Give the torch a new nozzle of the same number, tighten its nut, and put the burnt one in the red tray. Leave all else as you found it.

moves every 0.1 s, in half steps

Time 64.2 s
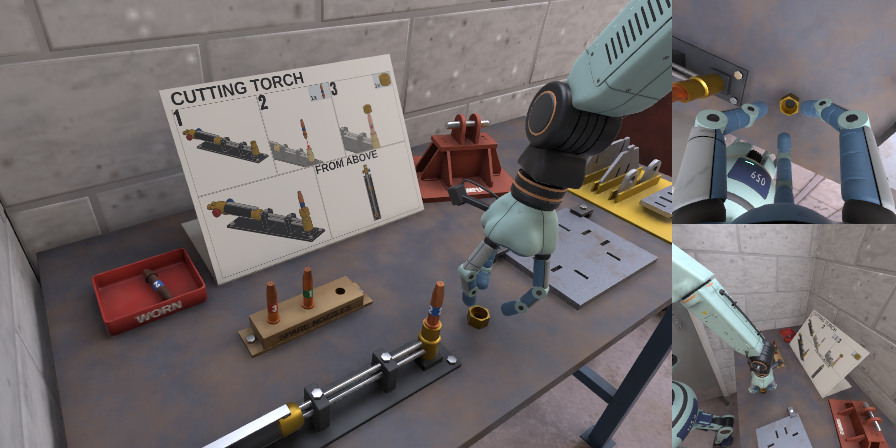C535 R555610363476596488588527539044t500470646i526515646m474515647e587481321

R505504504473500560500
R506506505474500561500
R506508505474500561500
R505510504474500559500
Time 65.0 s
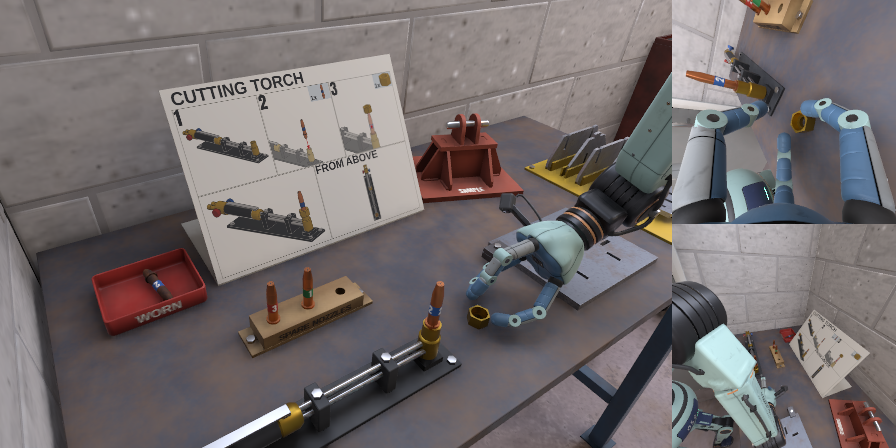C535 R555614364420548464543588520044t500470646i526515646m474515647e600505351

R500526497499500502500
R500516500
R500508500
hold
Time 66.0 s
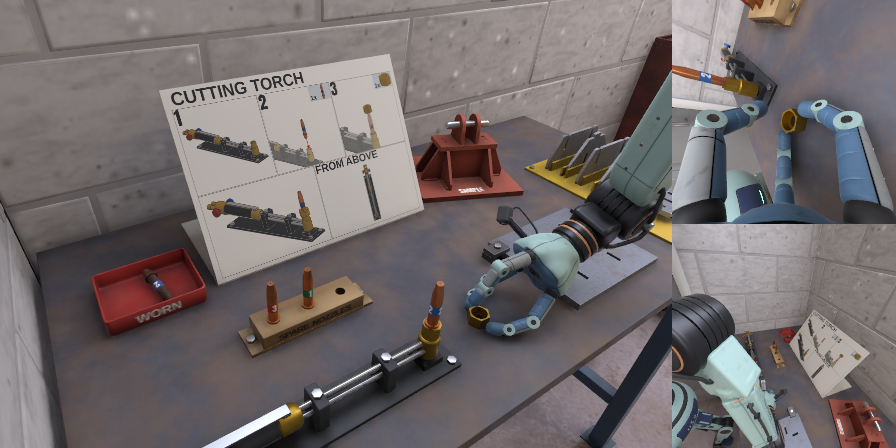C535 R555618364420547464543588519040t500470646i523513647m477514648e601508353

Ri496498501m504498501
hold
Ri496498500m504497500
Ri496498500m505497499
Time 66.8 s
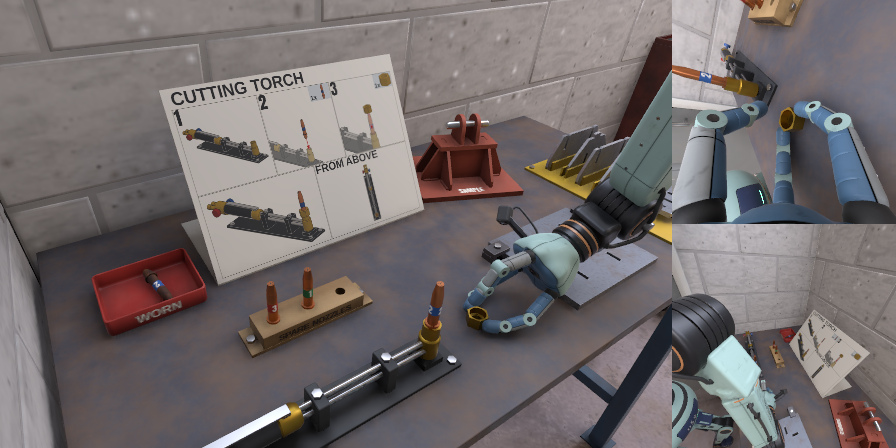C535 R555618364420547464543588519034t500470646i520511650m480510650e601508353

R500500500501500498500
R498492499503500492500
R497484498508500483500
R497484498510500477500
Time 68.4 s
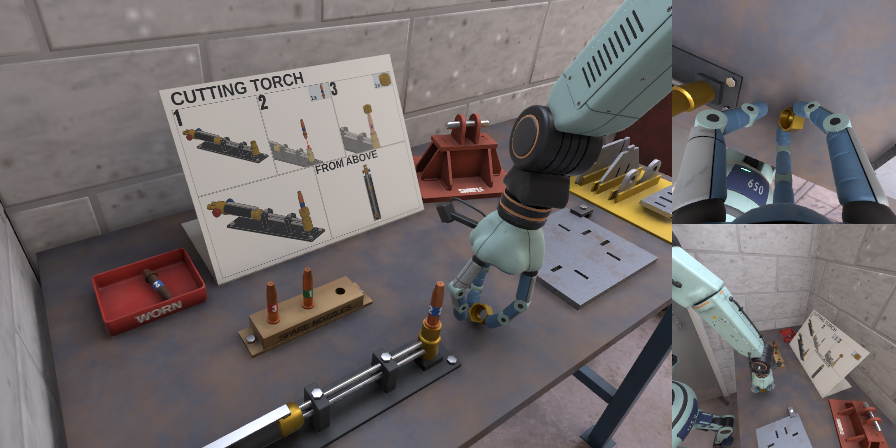C535 R553616363487599494590514541033t500470646i520510651m480510650e583483323

R492500497516500467500
R492502497516500467500
R492502497515500466500
R494504498512500472500
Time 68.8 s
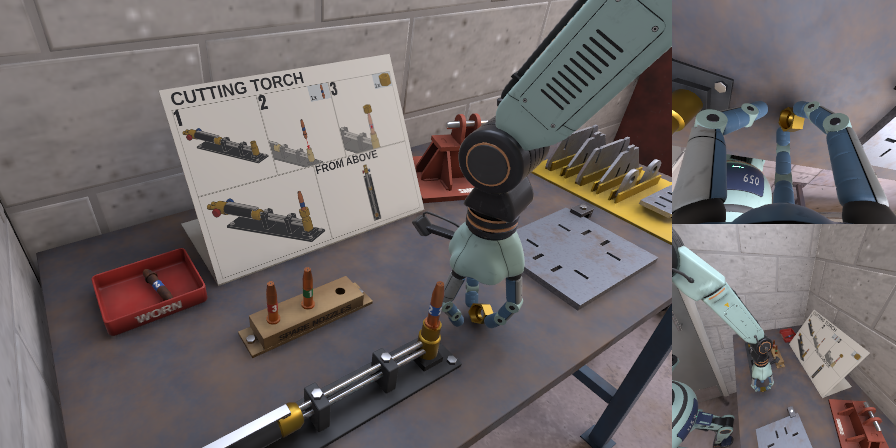C535 R552616362512599505590487541033t500470646i520510651m480510650e577483320

R496506499511500480500
R500508500
R502510501500502500500
R500510500497502508500
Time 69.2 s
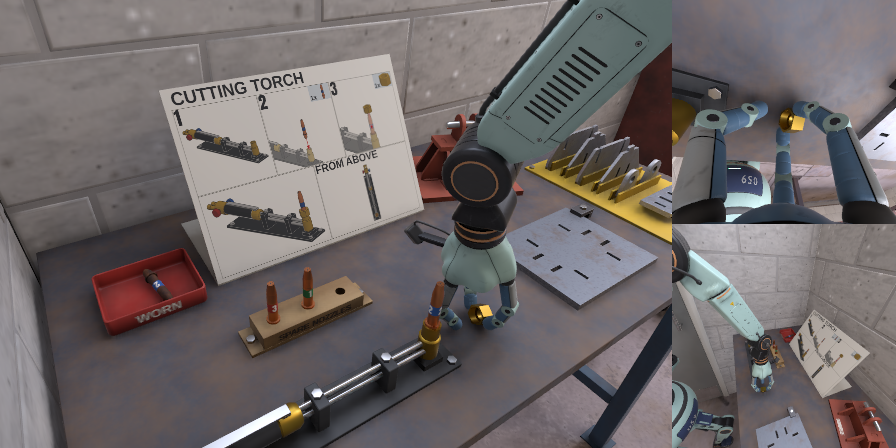C535 R552618363516598508590482540033t500470646i519510651m480510650e574485321

R498510499494500511500
R497508498493500512500
R497506498494500513500
R498504499497500510500
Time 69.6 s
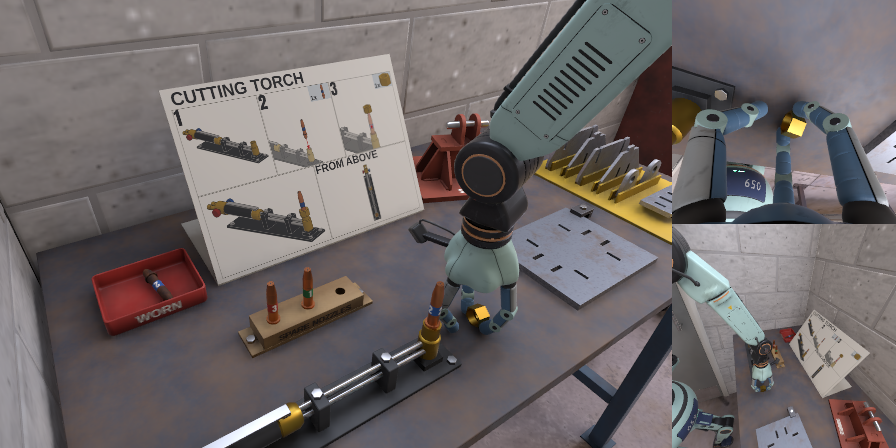C535 R551619362507600504591492541033t500470646i520510651m480510650e575484322

hold
hold
Ri496499499m504499499
R499500502i499500500m501500500
Rt500499500i501501500m499501500
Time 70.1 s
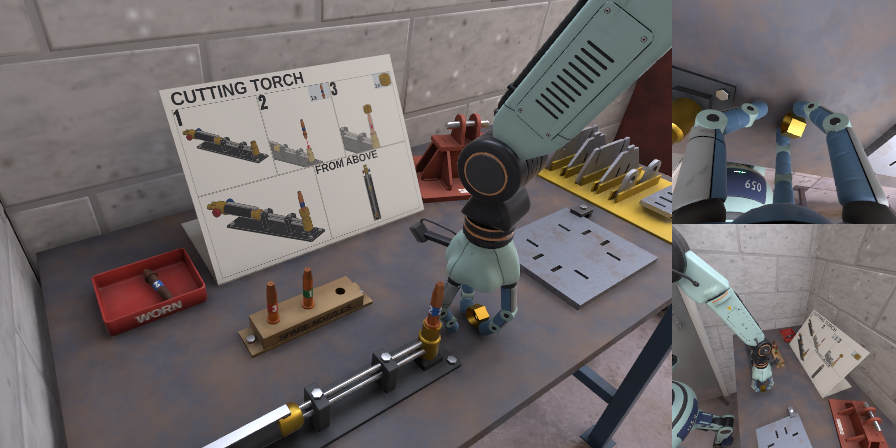C535 R551619362506600503591493541034t500470646i520510651m480510650e576484322

R502496501t500496500i503502500m497502500
R506486502499500502500t500494500i505503499m496503499
R510476503496500505500t500494500i511507497m490507497
R512470504498500506500t500499500i507505497m494505497
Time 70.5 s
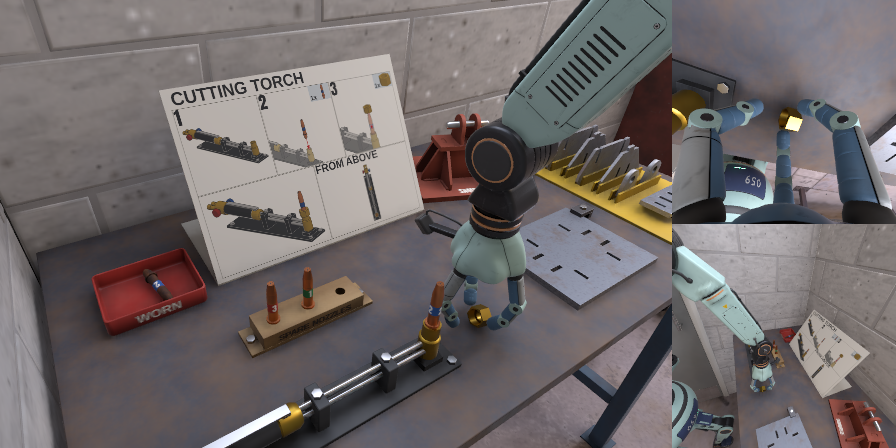C535 R552616362504600502591496541048t500464646i526514649m474514649e578483321

R512470507498500506500t500504500i503503497m497503497
R512470507498500506500t500506501i499501499m501500499
R511472506496500505500t500504500i498500499
R508482503t500502500
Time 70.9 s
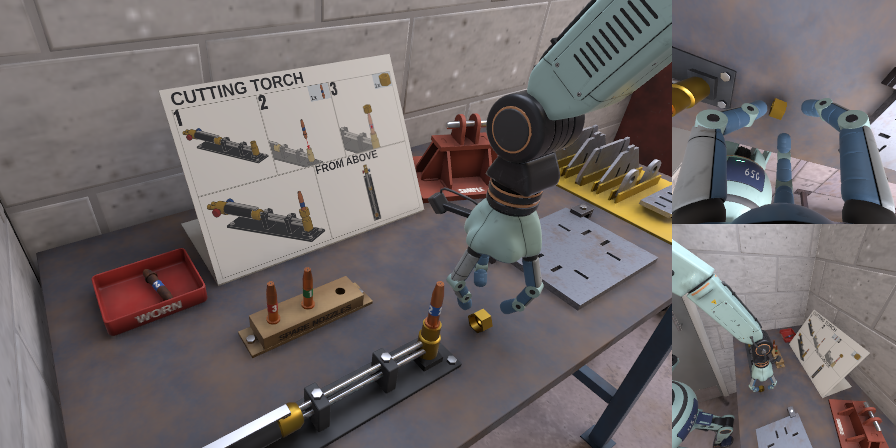C535 R555610364500600500591500541046t500469647i527516647m473516647e582480317

hold
hold
hold
R498494499500468500500t500502499i497498499m503498499
R500488497500436500500t500506498i493496497m508495497
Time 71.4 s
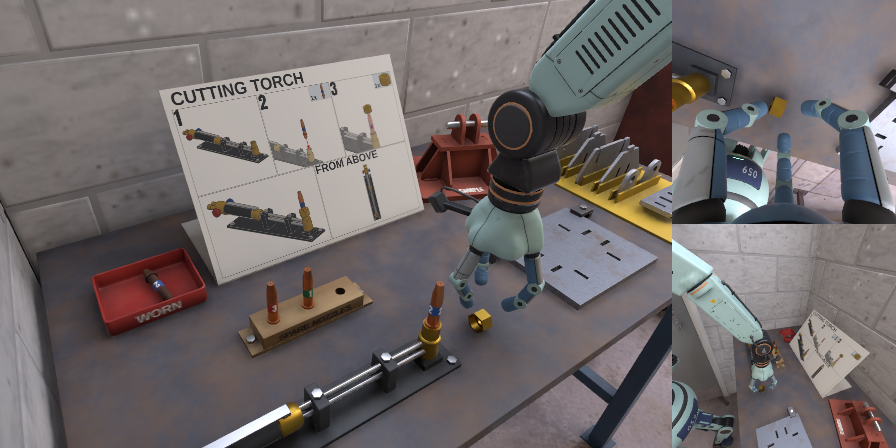C535 R555609364500600500587500549044t500470646i526515646m474515647e583479316

R500490497500426500500t500502500i498499499m503498499
R498496496500428500500t500504499i494497498m506497498
R498498496500426500500t500499501i501500501m500500501
R500498497500424500500t500504499i495497499m505497499
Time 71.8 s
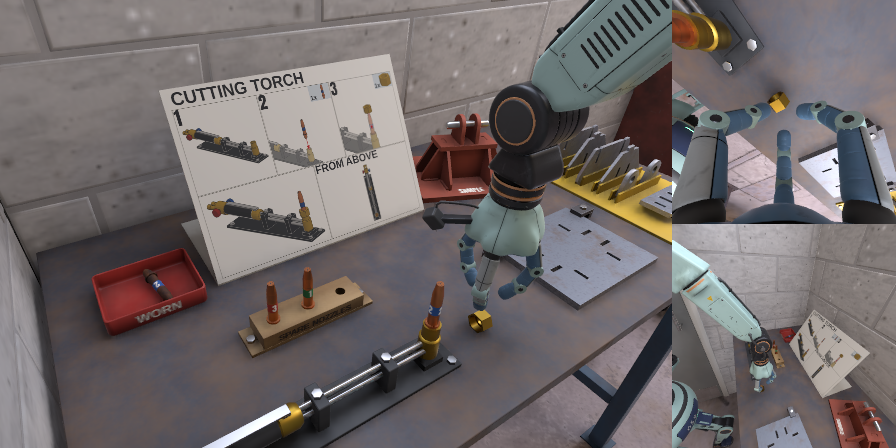C535 R554607363500600500547500588033t500474645i521512645m480512645e583478315

R500498497500424500500t500500501i501500501m500500501
R498498496500426500500t500499501i502501502m497502501
R498498496500426500500
R500498497500426500500
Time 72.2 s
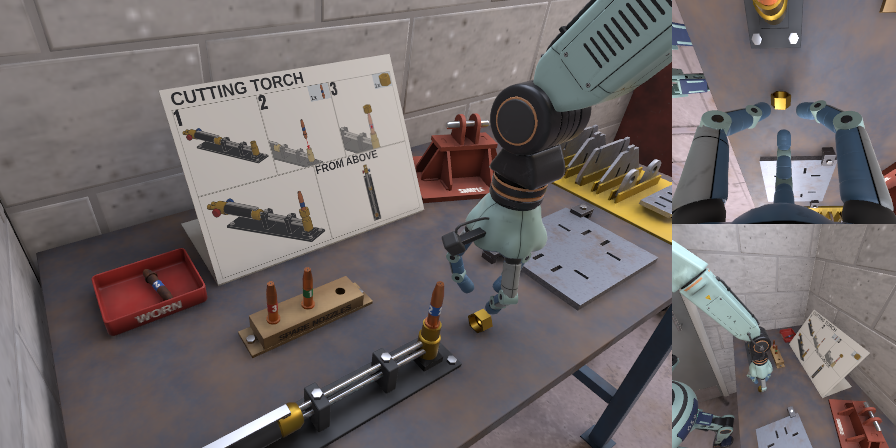C535 R554607362500600501491499600035t500474646i522513646m478513646e584478314

R500500497500426500500i501501500
R500500497500426500500
R498500496498426499500
R498500496498424499500
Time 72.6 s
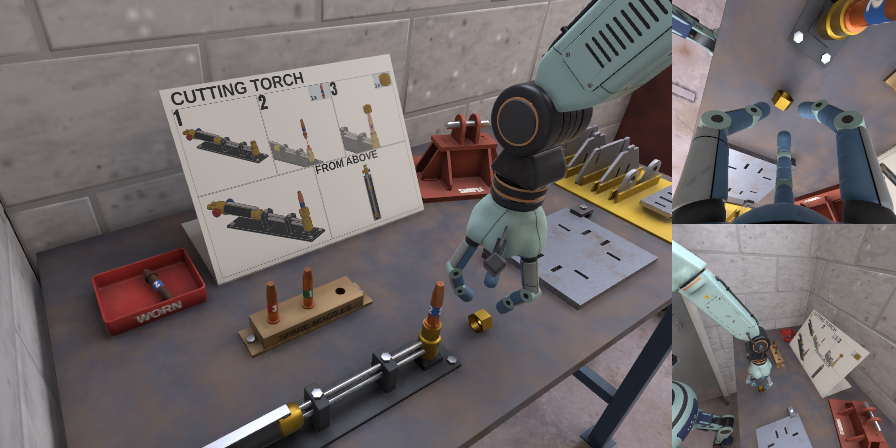C535 R554607361500600500438500579037t500473647i523513647m477513646e584478314

R500500497500426500500
R500500497500426500500
R500500497500426500500
R498502496500426500500
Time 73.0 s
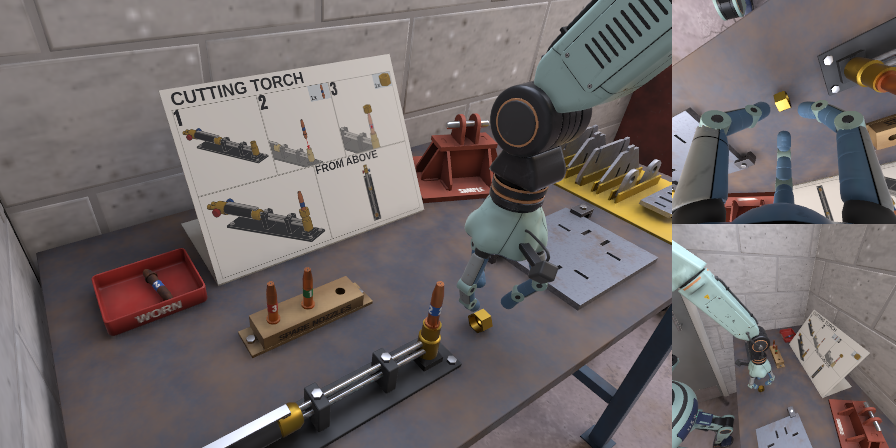C535 R554607361500600500406500533037t500473647i523513647m477513646e584478313

R498502496500426500500
R500502497500424500500
R500504497500424500500
R500508497500428500500
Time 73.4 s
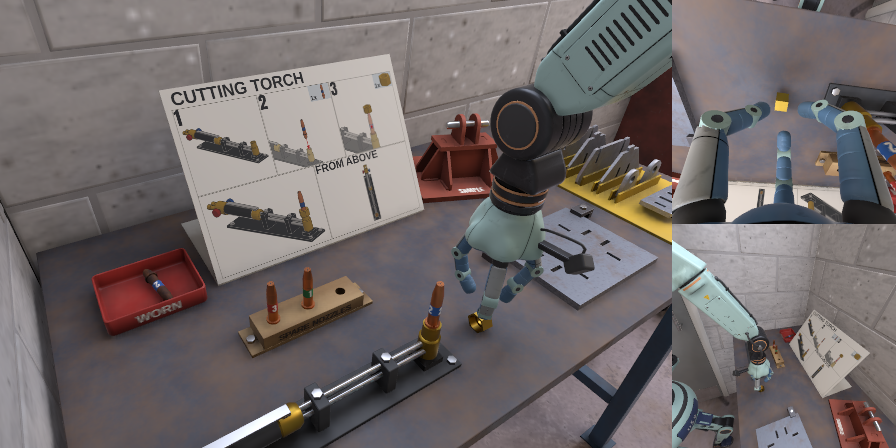C535 R554608360500600500403500476037t500473647i523513647m477513646e584478313

R500518497500442500500
R498528499500460500500
R498538499500480500500
R500538500
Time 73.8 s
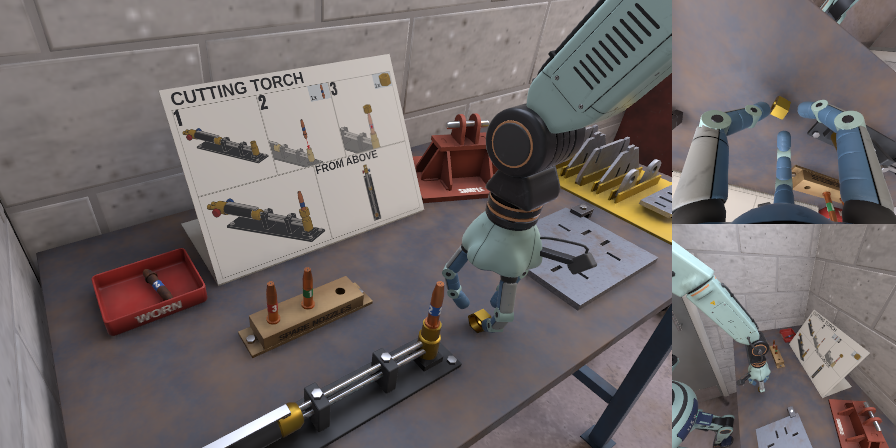C535 R553613360500600500415500447037t500473647i523513647m477513646e581480317

R500528500
R500516500
R501508498
hold
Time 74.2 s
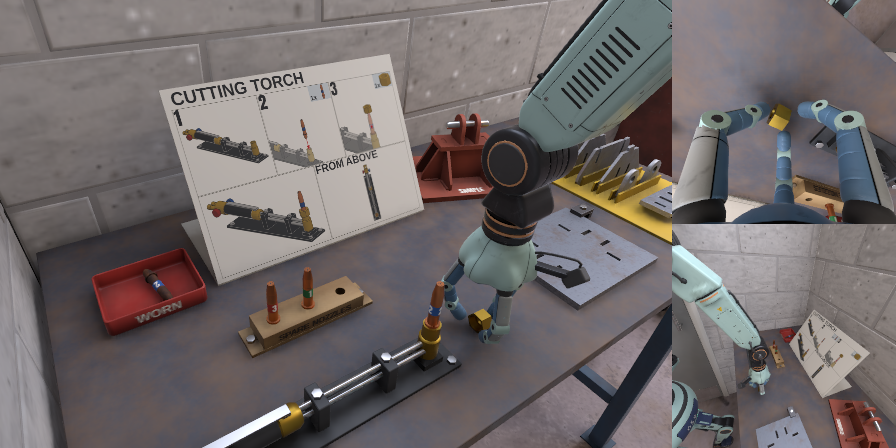C535 R553618359500600500415500447037t500473647i523513647m477513646e579482320

hold
hold
Ri497498501m503498501
hold
R500500500500498500500
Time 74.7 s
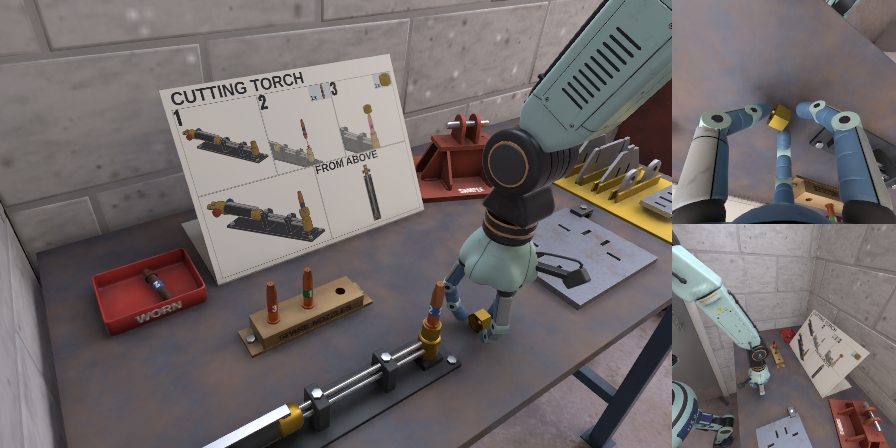C535 R553618359500600500415500447034t500473647i521512647m479512647e580482320

Ri497498501m503498501
Ri497498501m503498501
hold
Ri497498500m503498500
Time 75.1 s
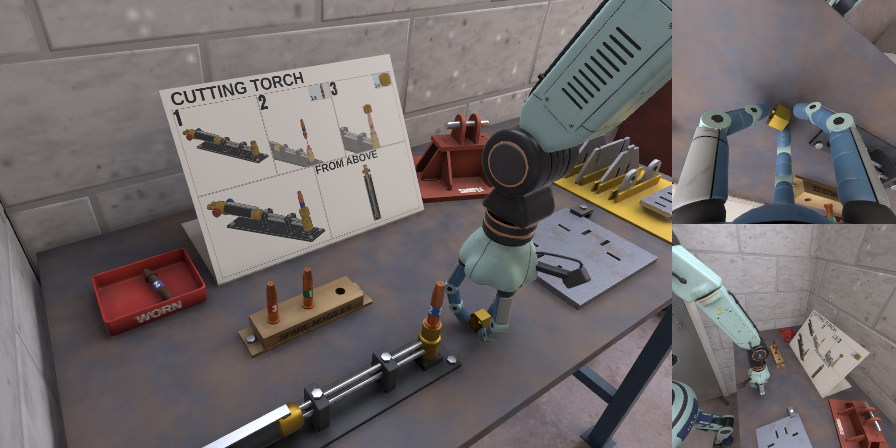C535 R553618359500600500416500446030t500473647i519511648m482511648e580482320

Ri496498500m503498500
Ri496498500m503498500
Ri496498499m504498500
Ri495497499m504498499
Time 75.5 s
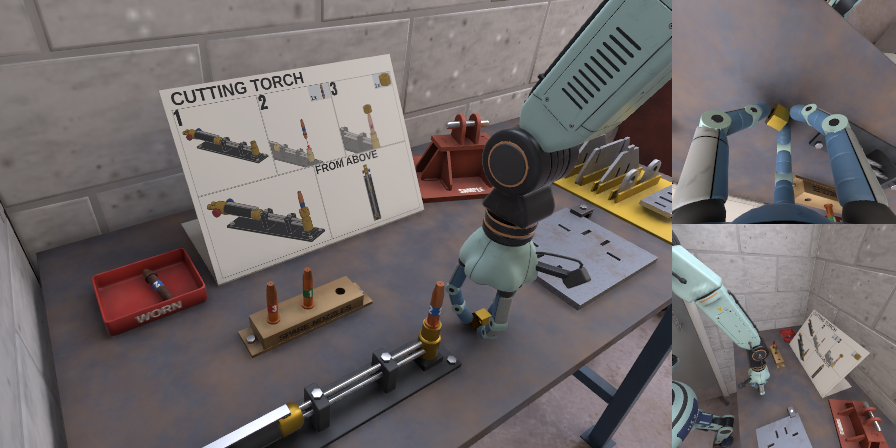C535 R553618359500600500416500446024t500473647i514508648m485508648e580482320

Ri495497499m505497499
Ri495497499m505497499
Ri495497498m505497499
Ri495497498m505497498
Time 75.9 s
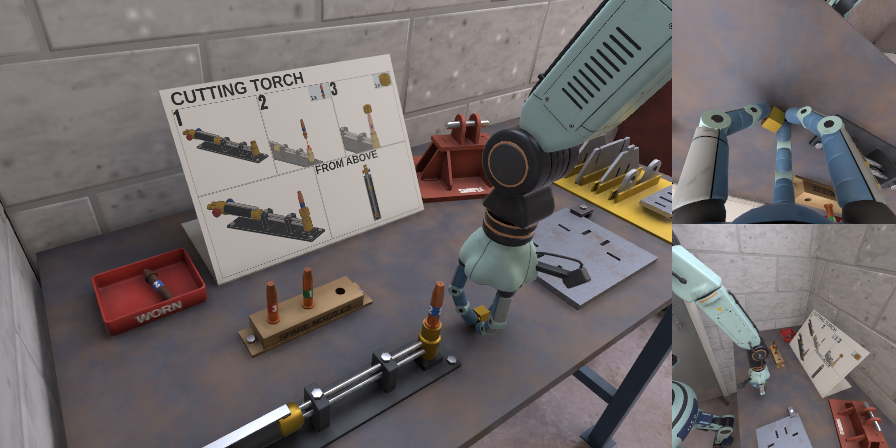C535 R553618359500600500416500446015t500473647i509505647m491505647e580482320

Rm504498498
hold
Ri497498498m502499499
Ri495497498
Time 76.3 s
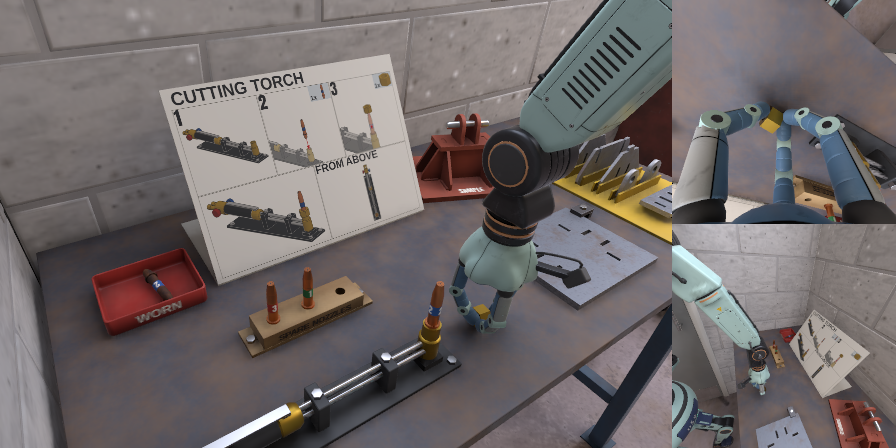C535 R553618359500600500416500446012t500473647i506504646m493504646e580482320

R500496500i494497497
R500492500
R500490500i497499499m503498499
R500488500i500501500m502499499
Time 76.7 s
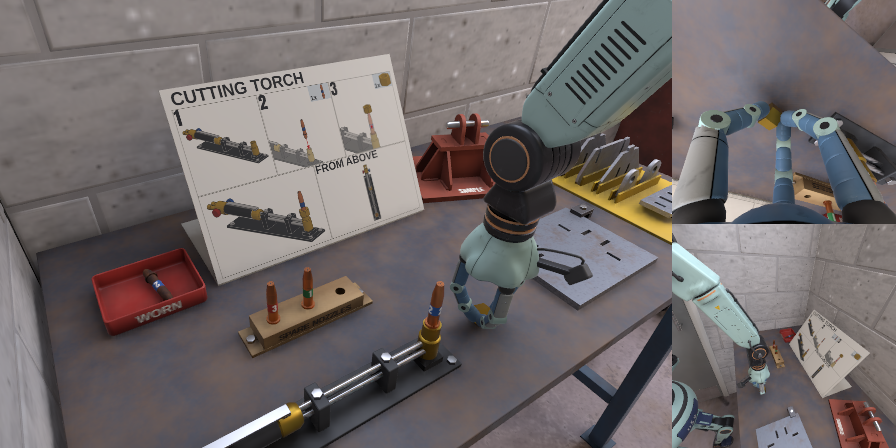C535 R553616359500600500416500446011t500472647i504502645m492504646e580481319

Ri501501500
Ri501501500
hold
hold
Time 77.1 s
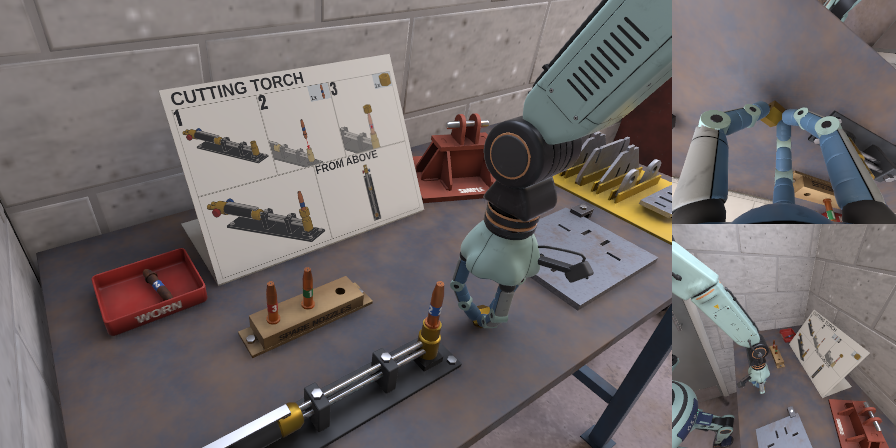C535 R553615359500600500416500446013t500472647i506503645m493504646e580481319

R500502500t500502500i517510501m485509500
R500506500t500494500i523514501m478513500
Rt500492500
Rt500493499
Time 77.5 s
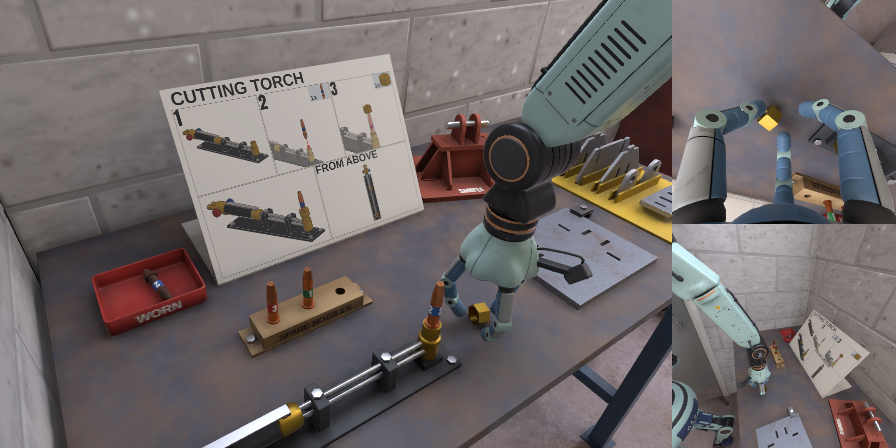C535 R553616360500600500416500446047t500467647i526515647m474515646e580481319

Rt500498500
hold
hold
hold
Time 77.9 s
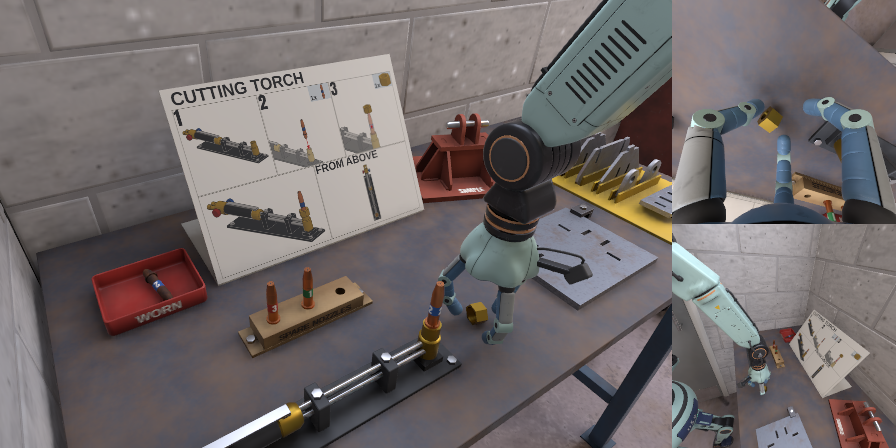C535 R553616359500600500416500446052t500466647i529517647m471517646e580481319

hold
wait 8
R498498506498512506500
R496496512496522512500
R496496515494524513500
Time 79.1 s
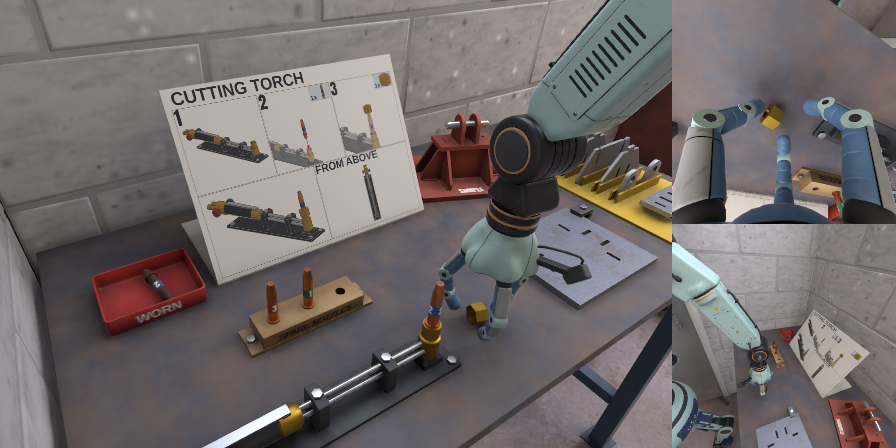C535 R553616361494600498411494456052t500466647i529517647m471517646e581481320

R496496515494524513500
R494494513494524513500
R494494513494522513500
R494498508495514509500
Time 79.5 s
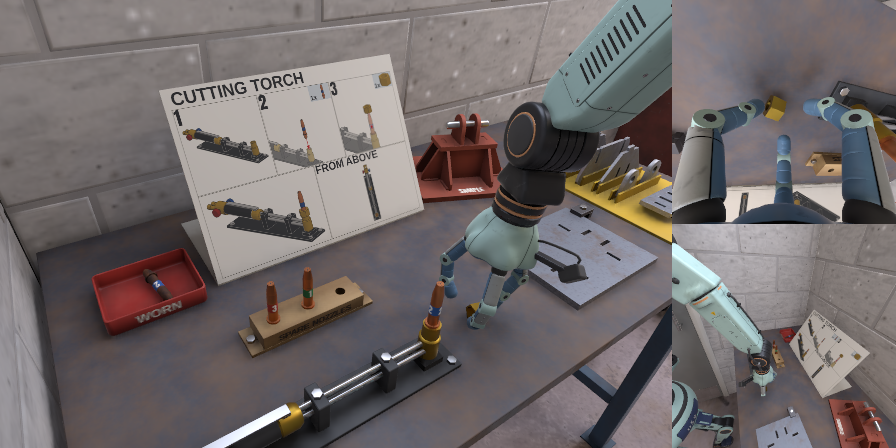C535 R551615364484599496406483472052t500466647i529517647m471517646e583482321

R493500499498506503500
R492498497
R491496498
R491496498
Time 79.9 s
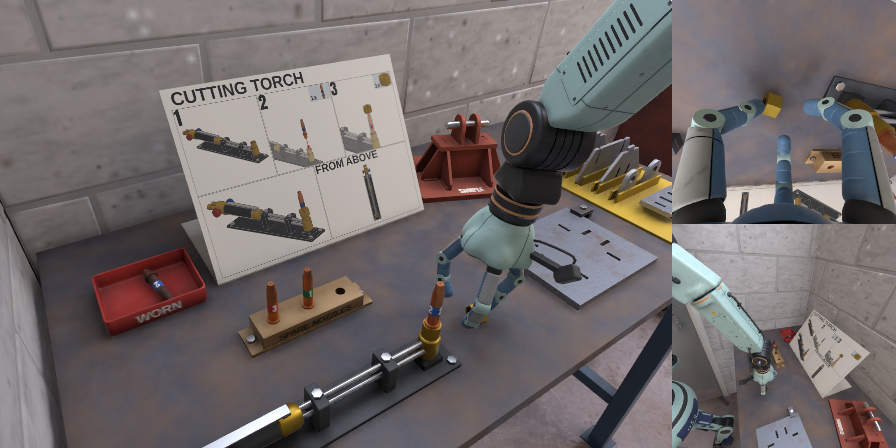C535 R549614363483599495405483473052t500466647i529517647m471517646e583482321

R490496497
R490496497
R490496497
R490498497
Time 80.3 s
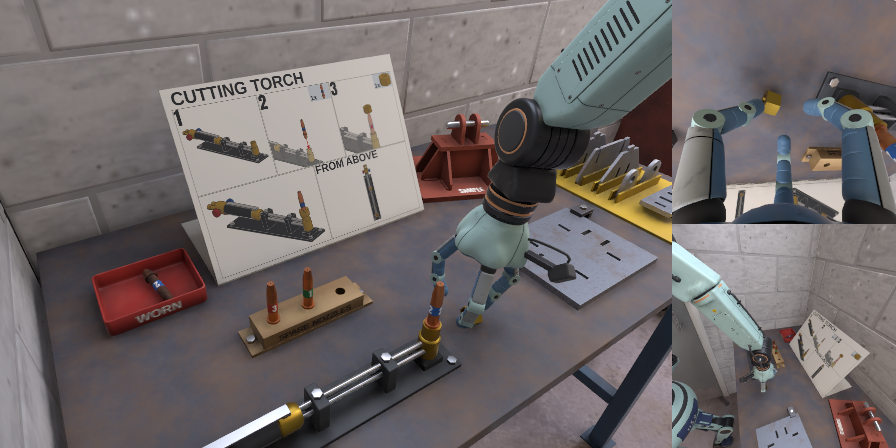C535 R547613363483599495405483473052t500466647i529517647m471517646e582482320

R490498497
R490500497
R490500497
R490500497
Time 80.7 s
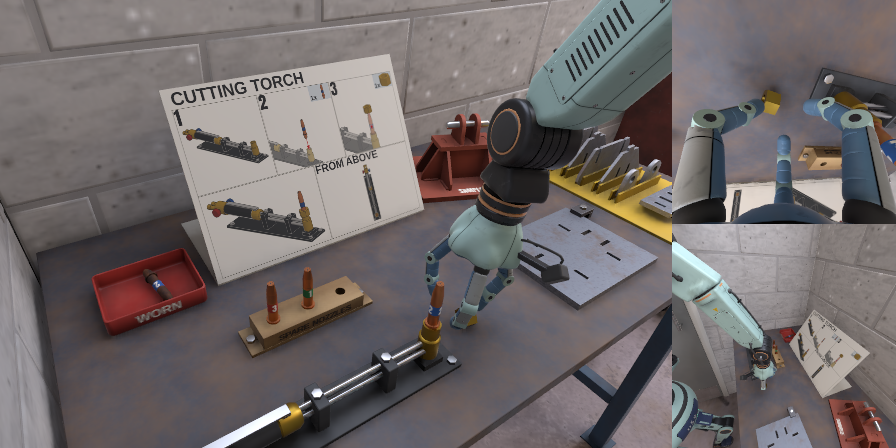C535 R545613362483599495405483473052t500466647i529517647m471517646e581482320

R491500498
R492502497
R494502498501500498500
R504500501502500491500
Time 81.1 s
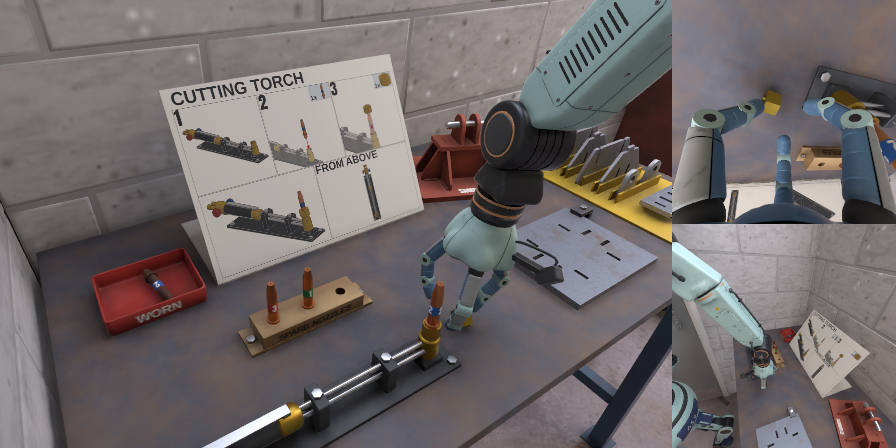C535 R544613362485599496405484473052t500466647i529517647m471517646e580482320

R515498504504500482500
R519500505506500479500
R518502506506500479500
R510502503504500488500
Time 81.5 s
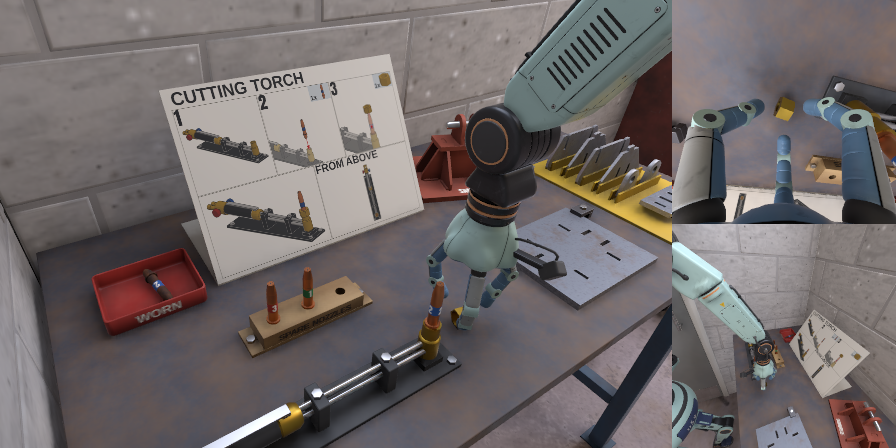C535 R548614363499600500404499473052t500466647i529517647m471517646e579482320

hold
R502500501501500498500
hold
hold
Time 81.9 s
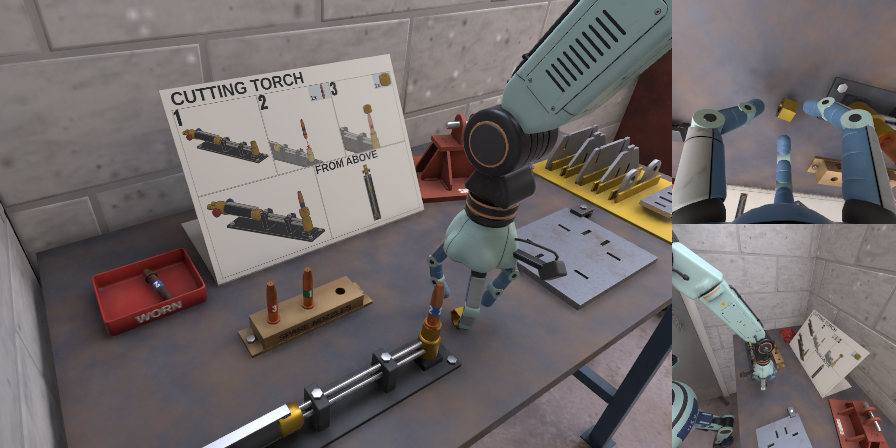C535 R548614363500600500404500473052t500466647i529517647m471517646e579482319

R495500496500496500500t500506500i496498500m505497500
R491502495500492500500m508495500
R489502494500490500500t500506500i496498500m504498500
R489504494500490500500t500505500i496498500m504498500
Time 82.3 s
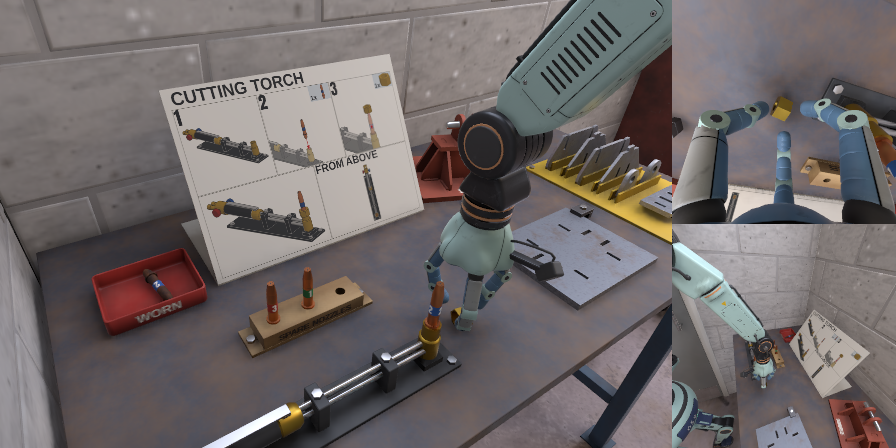C535 R546614362500600500406500467040t500472647i526515647m476514646e578482319

R492506497i496498500m503499500
R497508500t500502499i498499499m502499499
R500508500t500506498i494496498m506496498
R501508498t500501500i498499500m501499500
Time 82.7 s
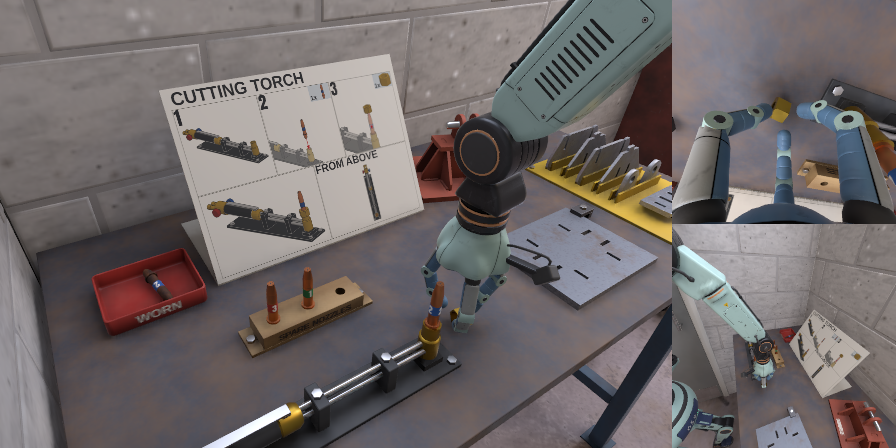C535 R546615362500600500406500465033t500476646i522513646m479512646e577483320

R500510500t500499501
R500510500
R500508500
R500506500
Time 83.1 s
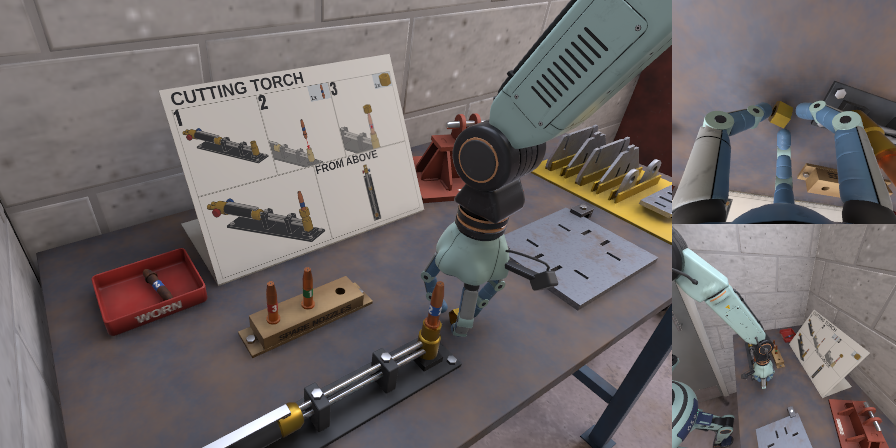C535 R546618362500600500406500465032t500475647i521512646m479512646e576484321

hold
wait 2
Ri497498501m503498501
hold
hold
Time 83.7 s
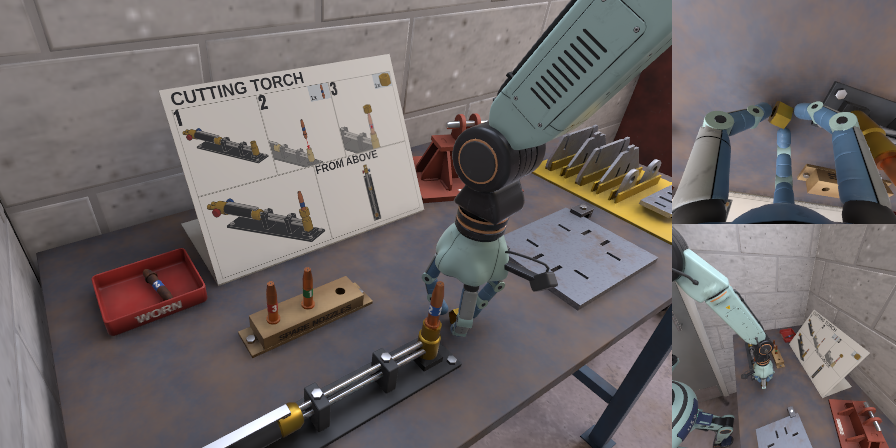C535 R546618362500600500406500466029t500475647i519511647m481511647e576484322

Ri497498501m503498501
Ri497498501m503498501
Rm503498500
Ri496498499m504498499
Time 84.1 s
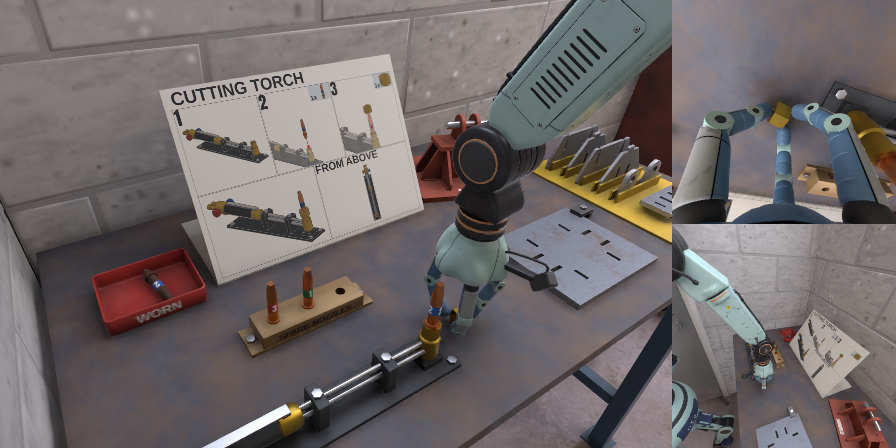C535 R546618362500600500406500466025t500475647i516509648m484509648e576484322

Ri495497499m505497499
Ri495497499
Ri496498499m504498499
Rm505497498
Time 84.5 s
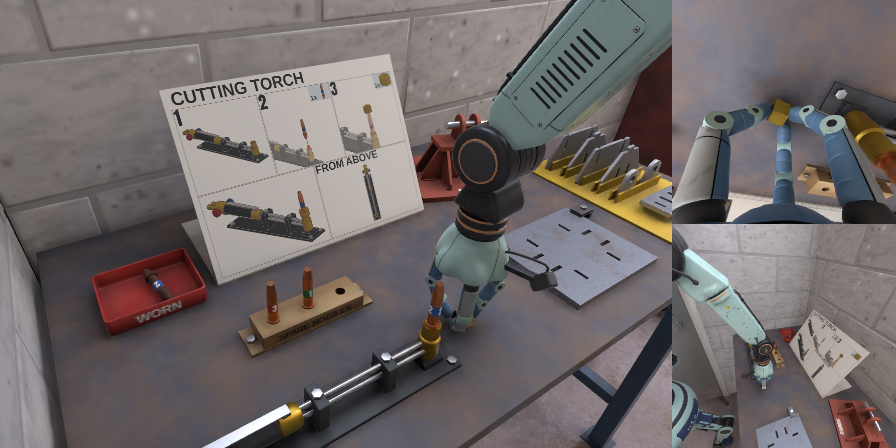C535 R546618362500600500406500466019t500475647i512507647m488507647e576484322

Rm505497498
Rm505497498
Rm504497498
R500498500
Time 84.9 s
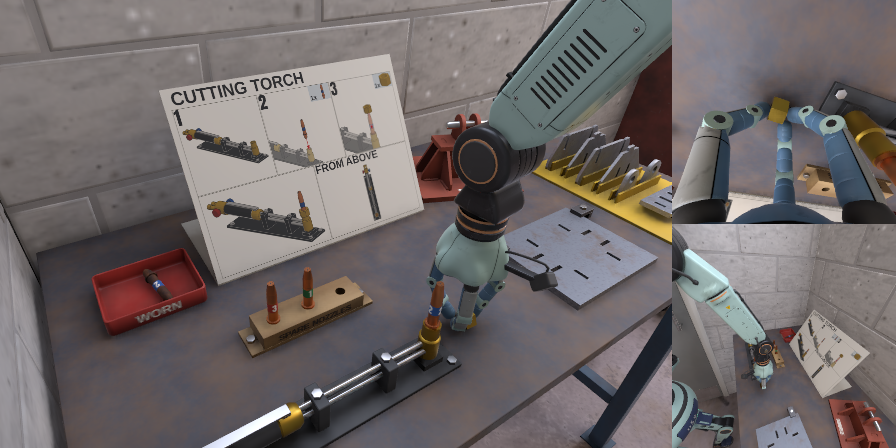C535 R546618362500600500406500466016t500474647i511506647m492506646e576484322

R500494500m500497499
R500492500t500502499m498497500
R500490500
R500490500
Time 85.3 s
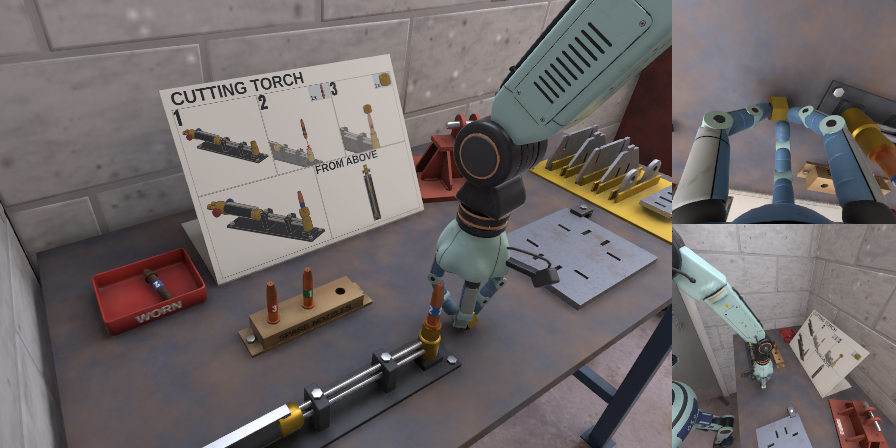C535 R546616362500600500406500466016t500475647i511507647m490503646e577483321

R500494500m500502501
hold
Rm500502500
hold
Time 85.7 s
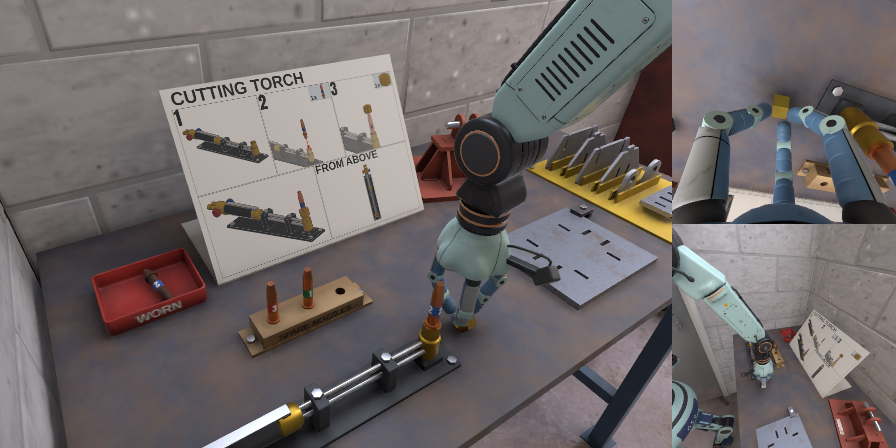C535 R546615362500600500406500466016t500475647i511507647m490505647e577483320

Rt500501500i510505500m489506500
Rt500491500i519510500m480512500
hold
Rm488507500
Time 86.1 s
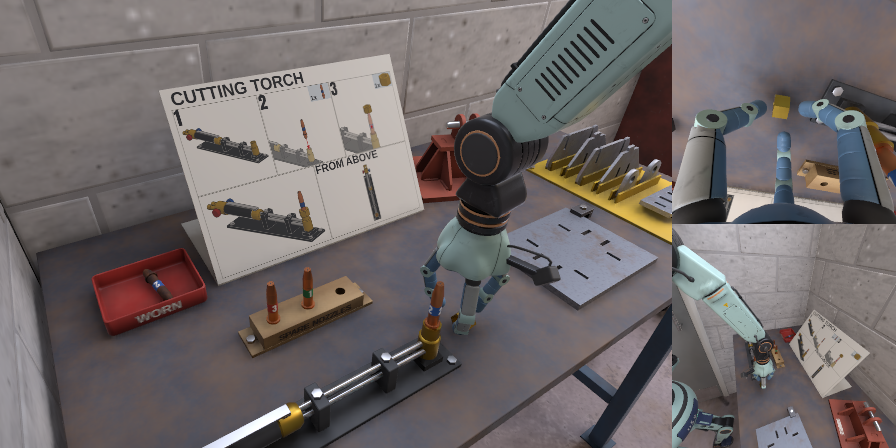C535 R546616362500600500406500466042t500469647i525514647m475514647e577483320

hold
hold
hold
R500498500
R500496500
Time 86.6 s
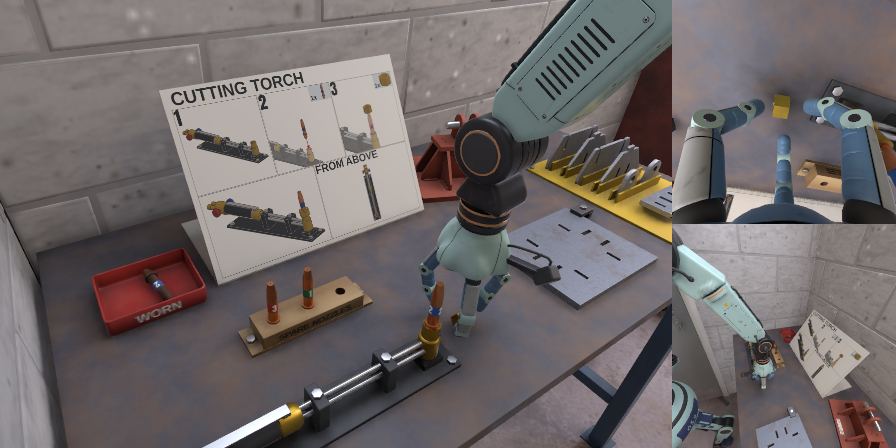C535 R546615362500600500406500466052t500466647i529517647m471517647e577483320

R500494500
R502490501500502500500
R506480505500518500500
R514474508500538500500
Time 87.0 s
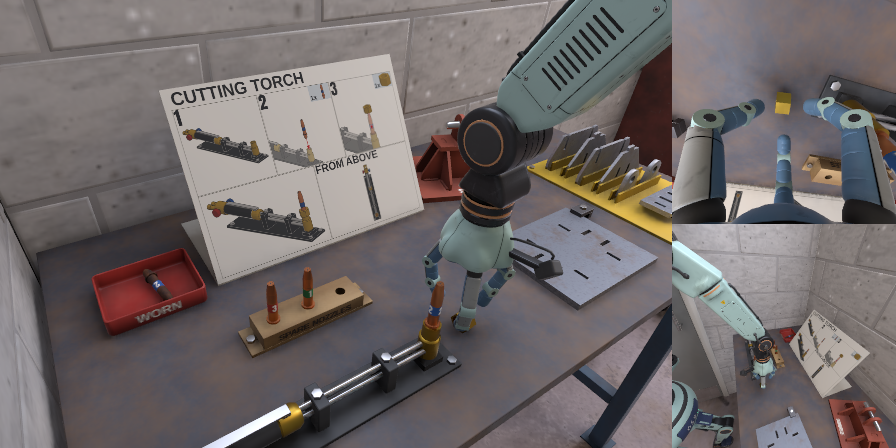C535 R547612362500600501403500475052t500466647i529517647m471517647e578482319

R521478512500558500500
R526490513498570499500
R529494515500574500500
R526496516499576502500
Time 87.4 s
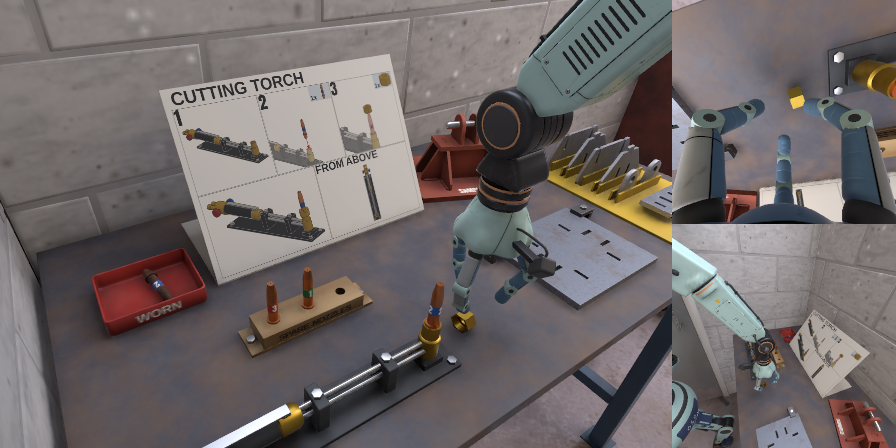C535 R553609365500600500404500527052t500466647i530517647m471517647e581480317

R518496509495576503500
R509498505489574507500
R506500502487574510500
R503502502485574509500
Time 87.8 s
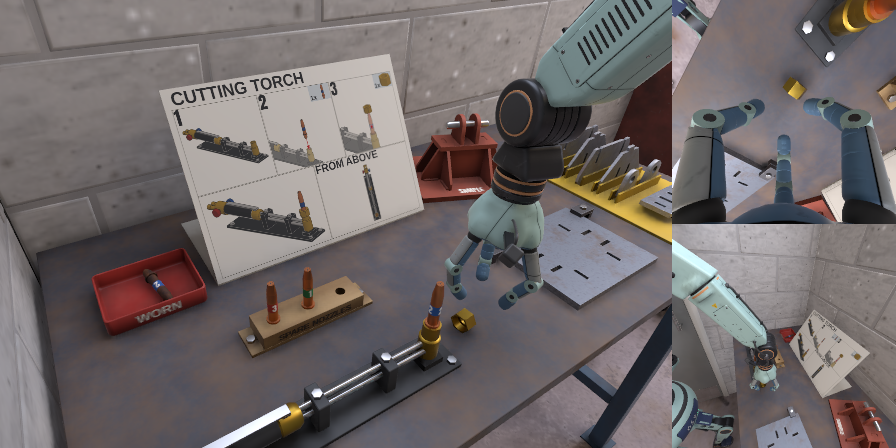C535 R554609366492600494435500576052t500466647i530517647m471517647e584480319

R502502501481572508500
R500502500479572507500
R500502500478570505500
R500502500475570506500
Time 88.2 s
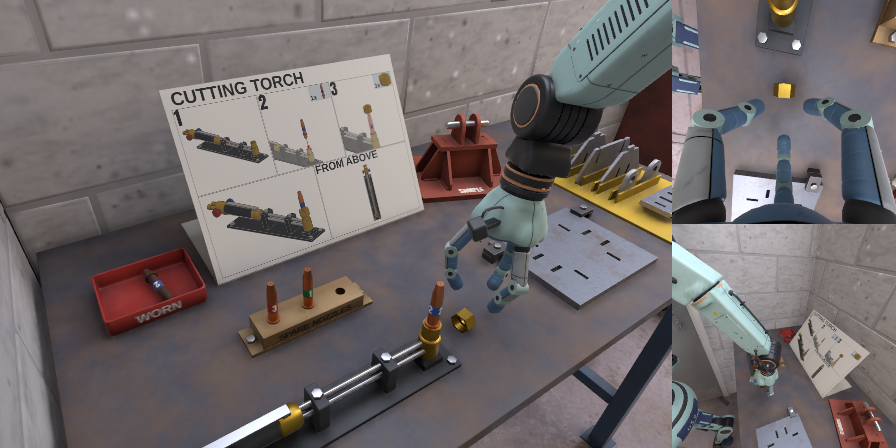C535 R554609366483598486477510597052t500466647i530517647m471517647e585482322

R500500500472570503500
R500500500470570502500
R498502499466568501500
R498502499462564503500
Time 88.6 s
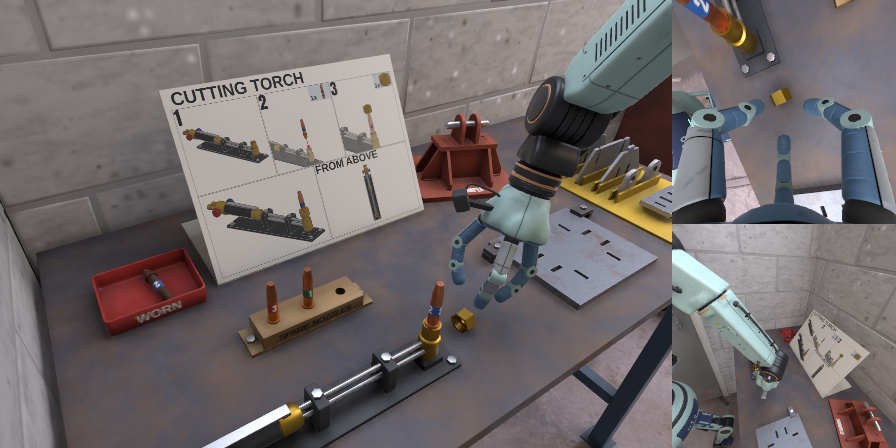C535 R553609365470592474534536587052t500466647i530517647m471517647e587485327

R495504496454554512500
R492504494447542525500
R491504493441532532500
R489504491440524537500
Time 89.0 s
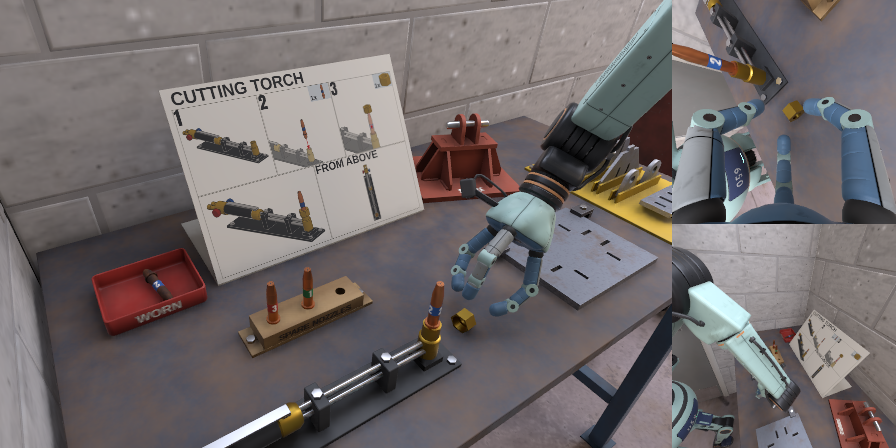C535 R551609364447573456546568557052t500466647i530517647m470517647e590494340

R489508491450516531500
R489512491461510523500
R492514494480506512500
R497512495493502505500
